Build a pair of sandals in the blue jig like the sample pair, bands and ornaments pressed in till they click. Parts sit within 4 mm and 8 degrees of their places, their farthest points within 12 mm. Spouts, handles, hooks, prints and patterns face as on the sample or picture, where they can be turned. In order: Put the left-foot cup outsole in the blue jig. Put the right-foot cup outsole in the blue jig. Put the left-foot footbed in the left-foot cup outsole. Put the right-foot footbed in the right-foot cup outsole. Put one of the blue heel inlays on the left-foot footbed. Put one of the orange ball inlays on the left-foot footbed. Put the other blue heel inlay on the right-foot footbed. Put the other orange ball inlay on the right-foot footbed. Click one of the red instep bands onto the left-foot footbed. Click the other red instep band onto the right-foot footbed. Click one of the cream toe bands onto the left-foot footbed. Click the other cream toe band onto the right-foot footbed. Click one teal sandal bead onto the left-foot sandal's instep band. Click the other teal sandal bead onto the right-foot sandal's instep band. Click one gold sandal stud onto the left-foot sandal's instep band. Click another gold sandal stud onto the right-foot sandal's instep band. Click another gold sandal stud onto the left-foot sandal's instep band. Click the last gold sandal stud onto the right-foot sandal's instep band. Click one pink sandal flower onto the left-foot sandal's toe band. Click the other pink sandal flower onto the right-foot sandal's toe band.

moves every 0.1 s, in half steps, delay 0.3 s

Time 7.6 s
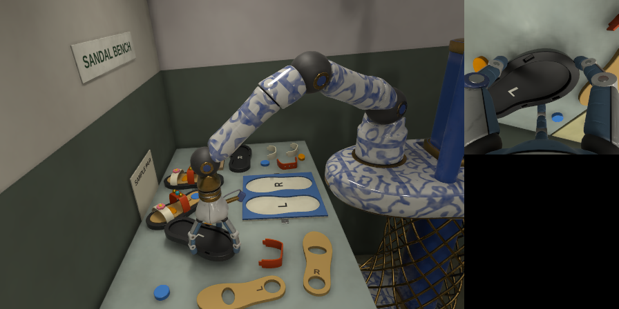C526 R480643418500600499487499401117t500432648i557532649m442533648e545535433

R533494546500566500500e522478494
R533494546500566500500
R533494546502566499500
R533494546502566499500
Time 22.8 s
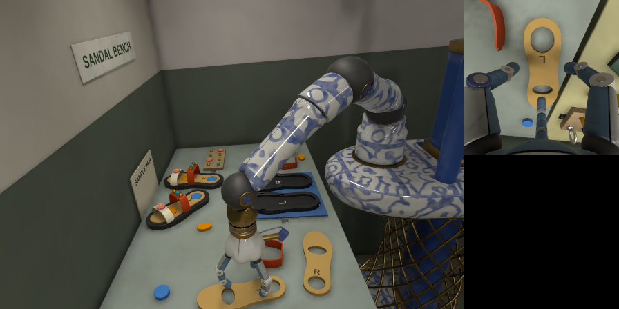C526 R500643381501600500466500406081t500451647i542524646m458524646e561537414

R499514503
R499528503
R501534502
R500530500t500502500i498499500m501499500
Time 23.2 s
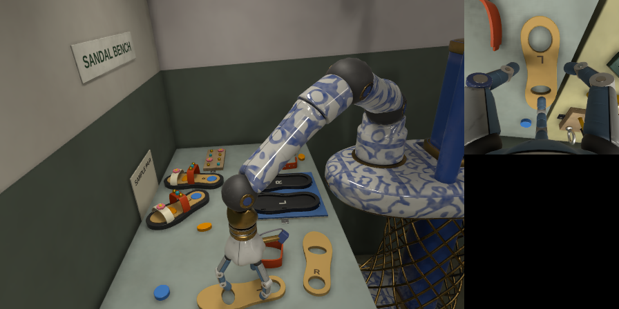C526 R500644381500600499466499406081t500451647i542524646m458524646e561537413

R500520500t500504500i495497500m505497500
R500512500t500502499i498499500m501499500
Rt500505499i494497499m506497499
Rt500499500i501501500m499501500
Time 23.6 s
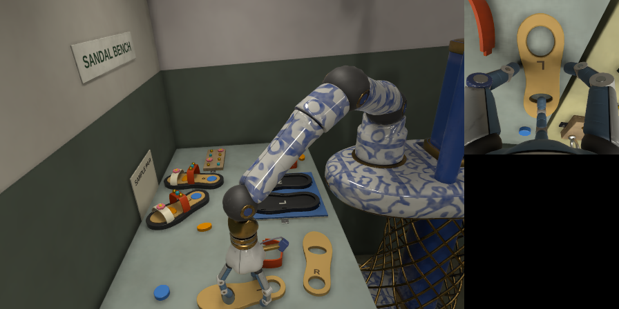C526 R500650381500600499466499406081t500451647i542524646m458524646e559541413

Rt500502500i498499500m502499500
Rt500504501i496498501m504498501
Rt500505500
Rt500501500i499499500m501500500
Rt500505499i493496499m507496499
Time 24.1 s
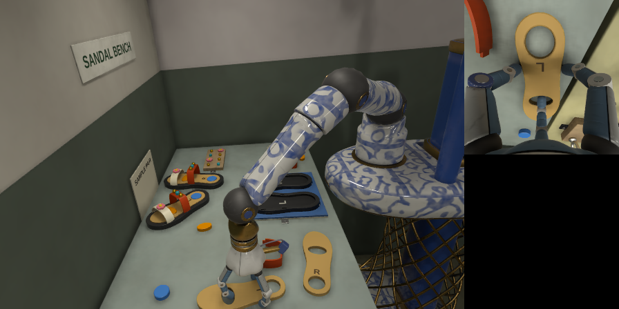C526 R500652381500600499466499406073t500455646i539522646m462522646e559542412

Rt500510498i486492497m513492497
Rt500514497i482489495m517490495
Ri483490495
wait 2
R498494501
R499484503
R502462514500502500500e512470506
R507446532e518450514
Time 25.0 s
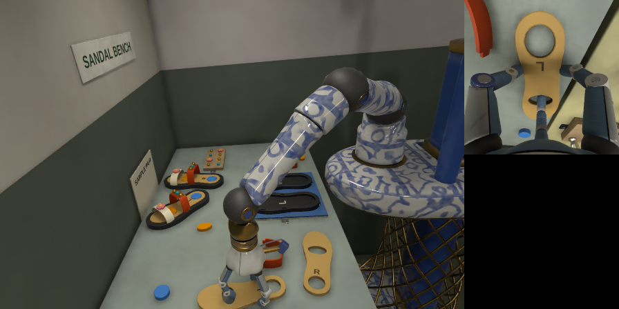C526 R500651381500600499466499406066t500458646i535521647m465520646e559542412

R514448562500504500500e518436527
R521464590500506500500e516434537
R524480604500506500500e511440541
R525490606500506500500
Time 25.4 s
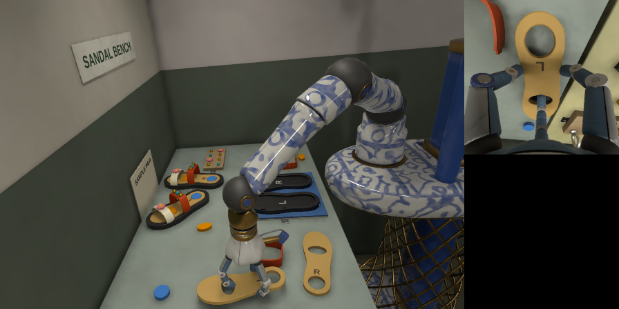C526 R500646383500600499465499406066t500458646i535521647m465520646e561536414

R525496606502506499500
R525498606502506499500i485489495m516492496
R526498605502506499500
R526496605502506499500
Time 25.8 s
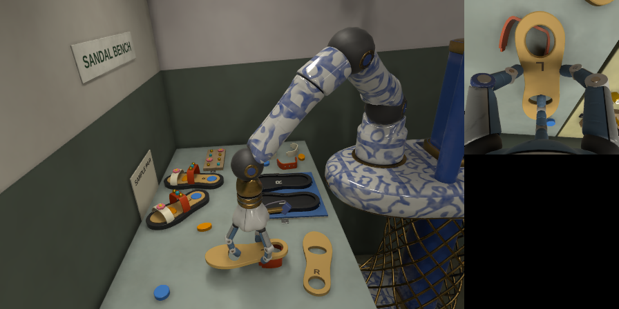C526 R504640402500600498462498408066t500458646i535521647m465520646e563522423

R527496607502506499500e498474546
R525498606501506497500e496476546
R524498604501506497500e493480550
R525496606502506499500
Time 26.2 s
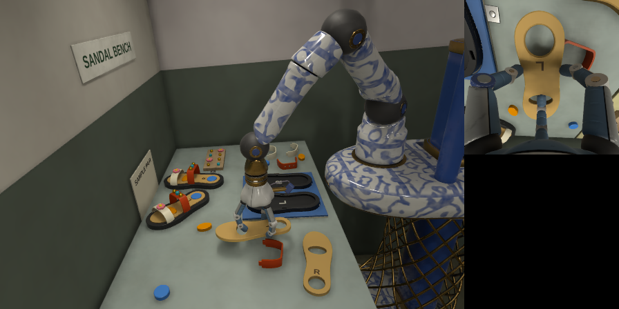C526 R510639428499600498457498410066t500458646i536520646m466520646e563514434

R526496605502506499500
R526498605500506500500
R524498604500506500500
R526498603502506499500
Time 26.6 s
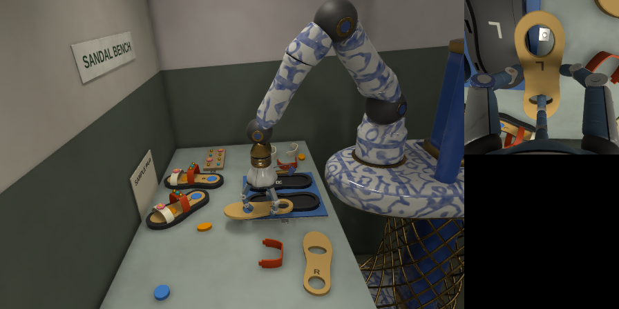C526 R515639451500600499453499412066t500458646i536520646m466520646e561509446

R526500603502508499500e493496550
R523506598
R519516580502504499500
R514524556503504501500
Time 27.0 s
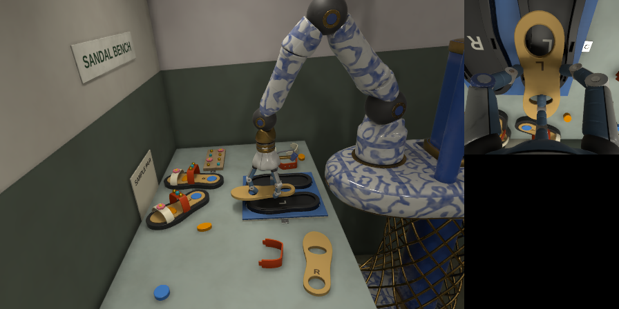C526 R521638474500600498449498414066t500458646i536520646m466520646e560506460

R507516528
R503506510
R500500500500500500500
hold
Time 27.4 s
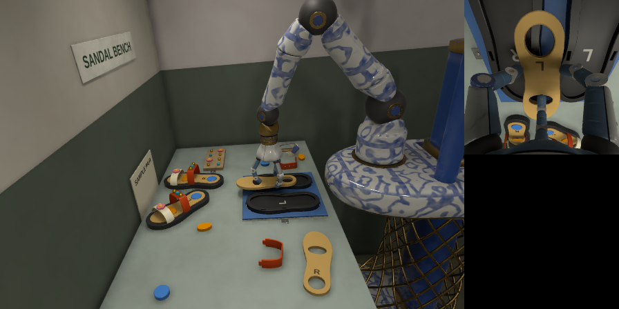C526 R524642491499600499446499416066t500458646i536520646m466520646e557507470

R500498500
B497505500
B493513500
Ri484490495m514491496 B489522500
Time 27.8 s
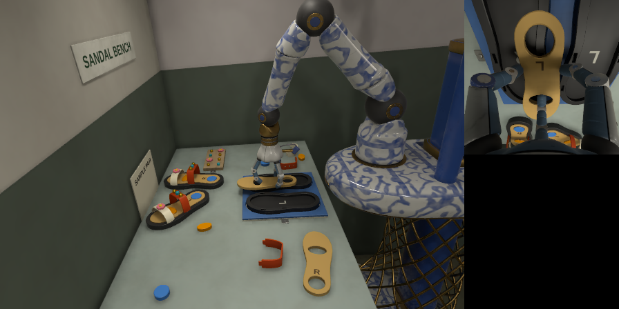C526 R525642492499600499446499416066t500458646i536520646m466520646e556508471

B486529501
B483533501
B483533500
B484531500
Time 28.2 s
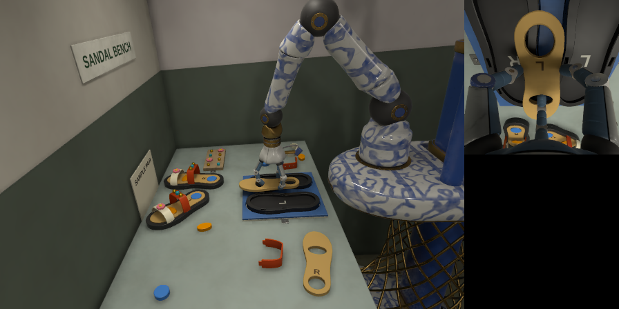C526 R527642487499600499446499416066t500458646i536520646m466520646e559508466

B486526500
B490519500
B495510500
hold
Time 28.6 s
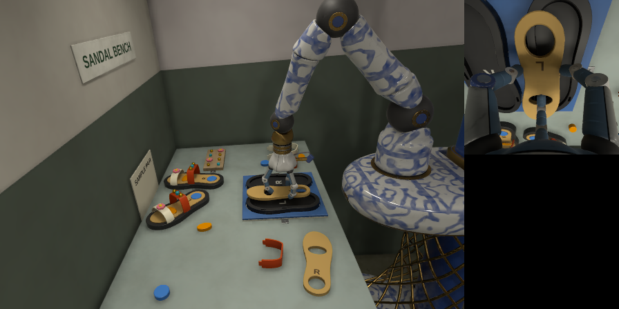C526 R534642472499600499446499416066t500458646i536520646m465519646e566508452

hold
hold
hold
E503498
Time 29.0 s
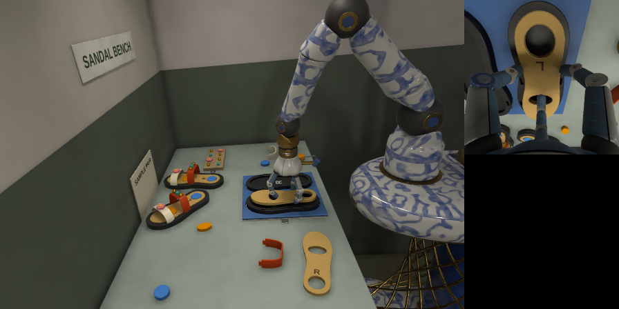C526 R536642467499600499446499416066t500458646i536520646m465519646e568508446

E520489
E546474
E566463
E567462
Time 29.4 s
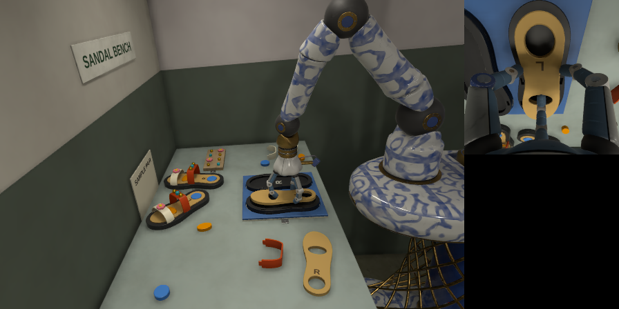C526 R536642467499600499446499416066t500458646i536520646m465519646e568508446

E547473
hold
hold
hold
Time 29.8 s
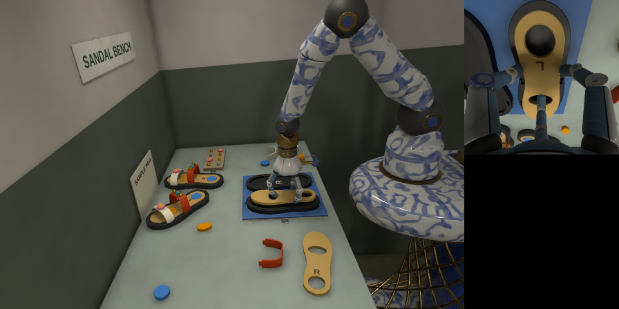C526 R536642467499600499446499416066t500458646i536520646m465519646e568508446

hold
hold
hold
R498506500
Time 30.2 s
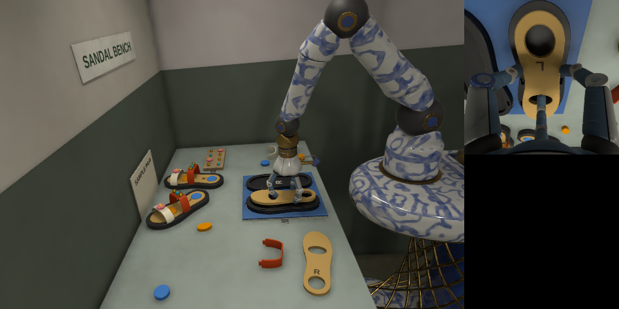C526 R536642467499600499446499416066t500458646i536520646m465519646e568508446

R498514500500500502500
R498514500
R500508500
R500504500
hold
Rm515493496
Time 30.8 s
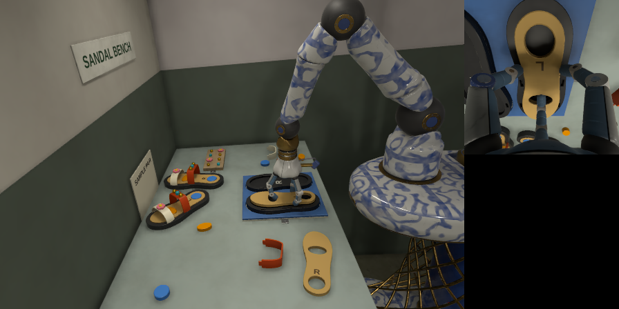C526 R536645467499600499446499416066t500458646i536520646m465519646e567509448

hold
Rt500510498i488492497m511494497
Rt500503499i496497499m504498499
Rt500499500i501500500m499500500
Rt500499500i501500500m499500500
Rt500498500i501501500m498500500
Rt500498500i501501500m498501500
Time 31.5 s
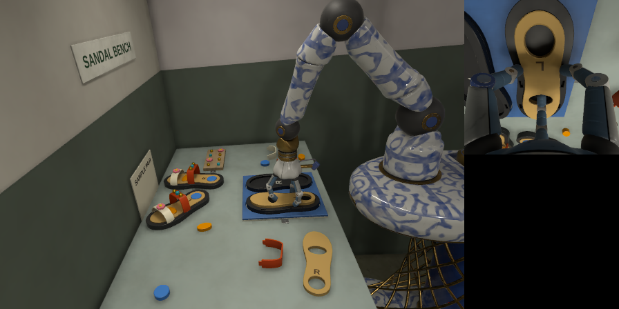C526 R536645467499600499446499416067t500457646i536521646m465520646e566509448

Rt500496500i504502500m495503500
hold
Rt500498500m497502500
Ri501501500
R500498500
R500486500
